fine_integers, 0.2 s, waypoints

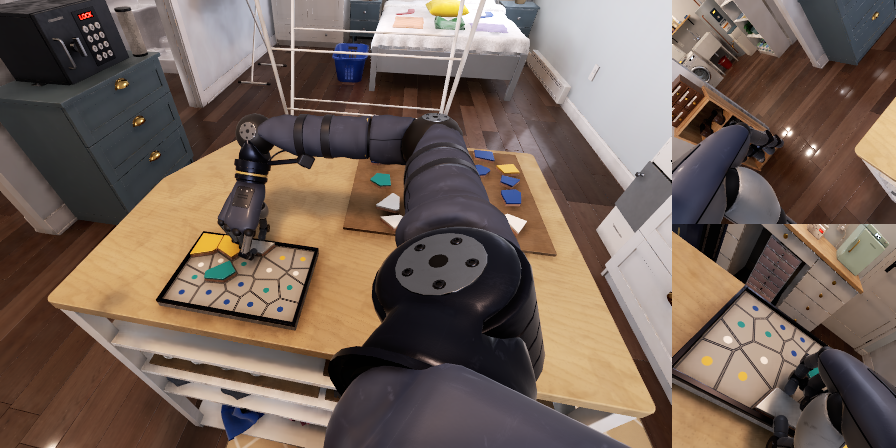R 432 -365 17, -1 0 -100, -24 97 1, 14, tips 17 27 107, 18 66 108, 6 45 63, -11 43 56, -22 42 51. L 610 -8 232, 1 0 -100, -100 0 -1, 96, tips 15 12 123, 21 -106 124, 4 -106 125, -13 -107 122, -28 -104 102. Base. Head -61 44. Camera 90 -72 496, 35 -63 -70, -88 -48 0
43218,-36533,1650,3755,-31140,-80,1382,1658,2684,10674,1757,6607,10808,615,4525,6253,-1052,4294,5624,-2204,4196,5105,61014,-843,23217,-22211,22129,-15,9600,1510,1198,12309,2109,-10567,12423,401,-10621,12529,-1251,-10689,12154,-2812,-10439,10221,0,0,0,-10671,7723

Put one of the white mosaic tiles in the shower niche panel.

43239,-36548,1503,3734,-31157,-99,1379,1658,2584,10674,1757,6707,10808,615,4429,6335,-1071,4309,5592,-2159,4159,5164,61015,-814,23256,-22212,22128,-18,9600,1510,1198,12309,2109,-10567,12423,400,-10621,12529,-1251,-10689,12154,-2812,-10439,10221,-1,-1,4,-10654,7718
